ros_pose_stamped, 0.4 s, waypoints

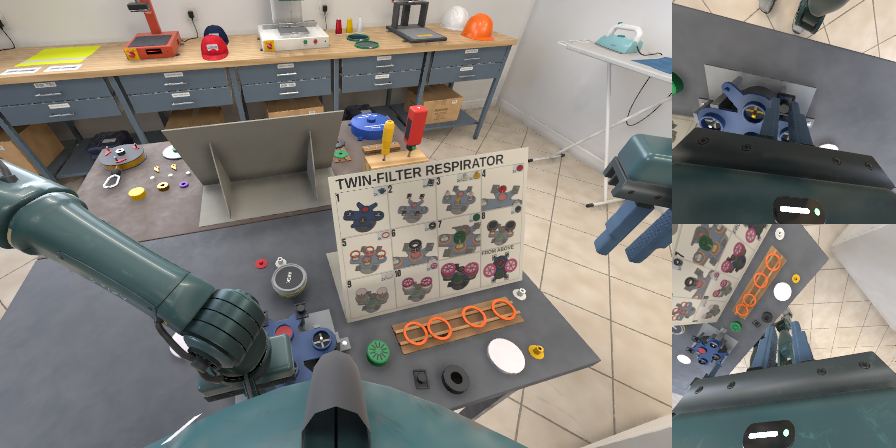R 332 -330 317, 0 0 -100, -38 -92 0, 21. L 249 111 82, 1 0 -100, -23 97 0, 14. Base. Head 0 45. Camera 111 0 572, 71 0 -70, 0 -100 0
right_pose: {position: {x: 0.3321, y: -0.3302, z: 0.3172}, orientation: {x: 0.981, y: -0.194, z: 0.001, w: 0.001}}
right_gripper: {position: 0.0209}
left_pose: {position: {x: 0.2493, y: 0.1114, z: 0.0819}, orientation: {x: -0.117, y: 0.993, z: 0.000, w: 0.004}}
left_gripper: {position: 0.0135}
base: {forward: 0.0000, left: 0.0000, turn_left: 0.000}
head: {pan: 0.000, tilt: 0.780}

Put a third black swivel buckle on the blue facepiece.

right_pose: {position: {x: 0.3330, y: -0.3293, z: 0.3182}, orientation: {x: 0.981, y: -0.194, z: 0.001, w: 0.001}}
left_pose: {position: {x: 0.2493, y: 0.1134, z: 0.0739}, orientation: {x: -0.117, y: 0.993, z: 0.000, w: 0.004}}
left_gripper: {position: 0.0081}
base: {forward: 0.0002, left: 0.0001, turn_left: 0.000}
head: {pan: -0.007, tilt: 0.774}
